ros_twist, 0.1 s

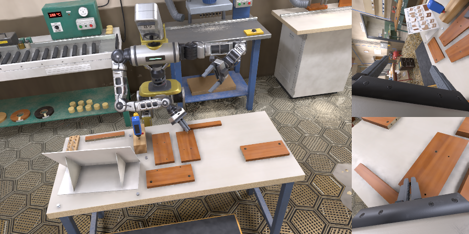R 360 154 48, 46 53 -71, 75 -66 0, 6. L 451 268 420, 58 -73 -37, -21 30 -93, 110. Base. Camera 1700 83 1194, -79 1 -62, 6 100 -7

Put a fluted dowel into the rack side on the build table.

right_twist: {linear: {x: -0.003, y: -0.005, z: 0.000}, angular: {x: 0.00, y: 0.00, z: 0.00}}
right_gripper: {position: 0.000}
left_twist: {linear: {x: 0.000, y: 0.000, z: 0.000}, angular: {x: 0.00, y: 0.00, z: 0.00}}
left_gripper: {position: 0.110}
cmd_vel: {linear: {x: 0.000, y: 0.000}, angular: {z: 0.00}}
